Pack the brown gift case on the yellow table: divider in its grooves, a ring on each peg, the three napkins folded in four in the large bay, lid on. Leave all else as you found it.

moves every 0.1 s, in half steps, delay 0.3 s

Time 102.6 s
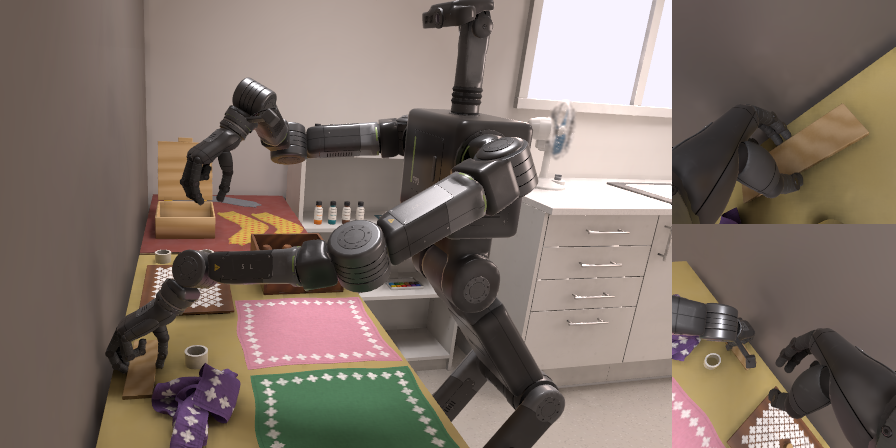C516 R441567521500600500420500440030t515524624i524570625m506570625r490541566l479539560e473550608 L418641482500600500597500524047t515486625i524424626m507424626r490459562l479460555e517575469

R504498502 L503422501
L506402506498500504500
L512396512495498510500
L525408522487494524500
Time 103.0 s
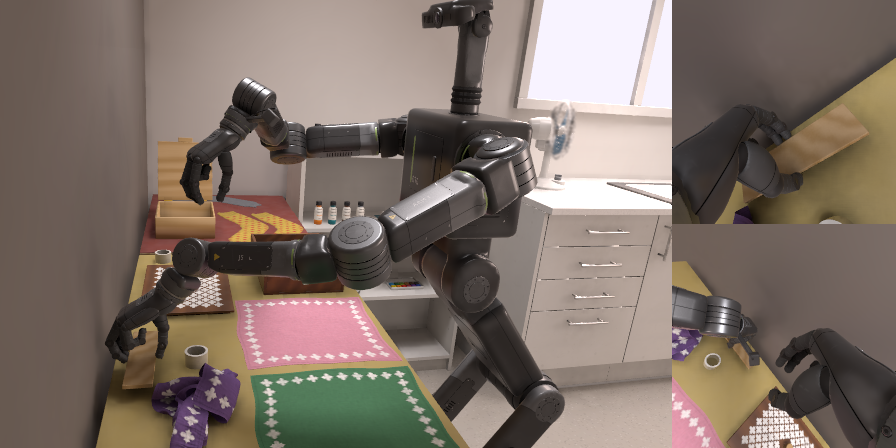C516 R441567521500600500420500440030t515524624i524570625m506570625r490541566l479539560e473549608 L418631482500600500597500524047t515486625i524424626m507424626r490459562l479460555e517571465

L537428534482492537500
L548446544477490547500
L550454547476488552500e529530482
L550458551473488556500e521534496
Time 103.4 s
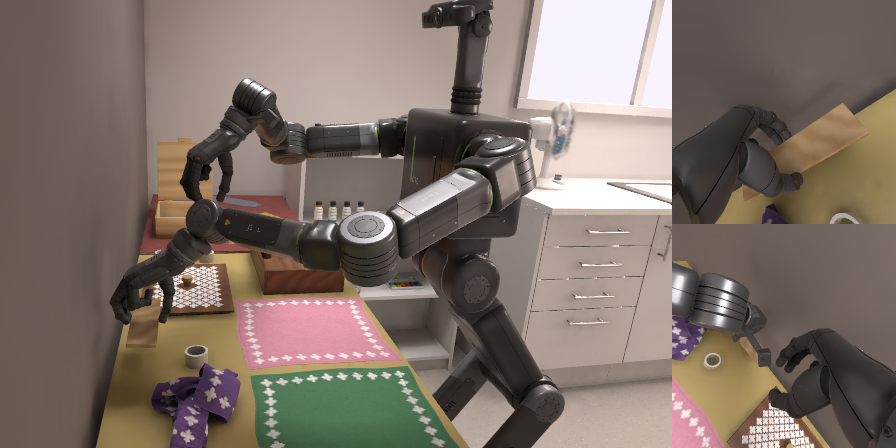C516 R441567521500600500420500440030t515524624i524570625m506570625r490541566l479539560e473550608 L421614485486599492595516526047t515486625i524424626m507424626r490459562l479460555e522568456

L548460552473488556500
L550462551473488556500
L549462550475488555500
L547464551475488555500e497534537
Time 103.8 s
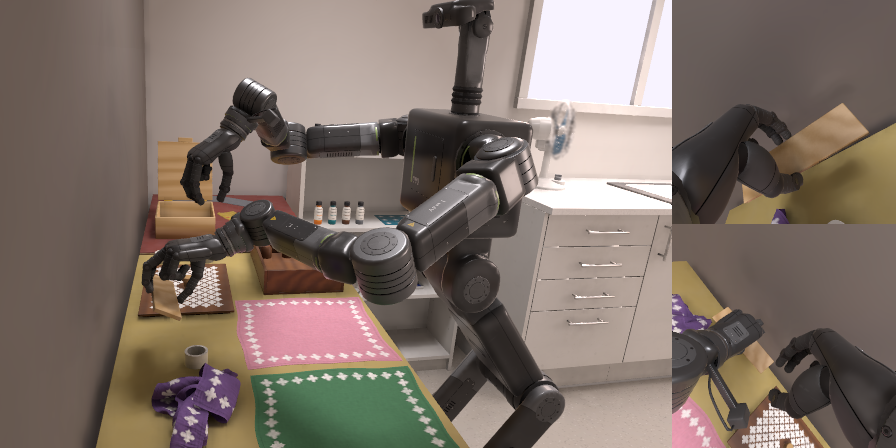C516 R441567521500600500420500440030t515524624i524570625m506570625r490541566l479539560e473550608 L429605493453584474580553527047t515486625i524424626m507424626r490459562l479460555e526575454

L547464551473488556500e490530546
L546464552473488556500e486526551
L545464550473488556500t499496499e488530554
L545464550473488556500e499542559
